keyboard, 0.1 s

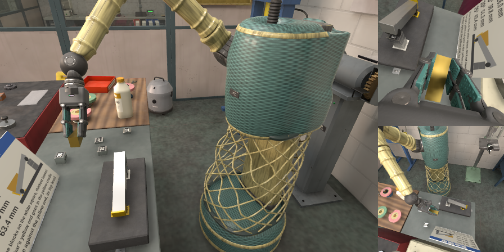R -371 425 633, 8 78 -62, -99 0 -14, 30. Camera 598, 1 53 85, 100 -2 0

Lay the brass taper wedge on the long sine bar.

> d15 s17 i1 x30
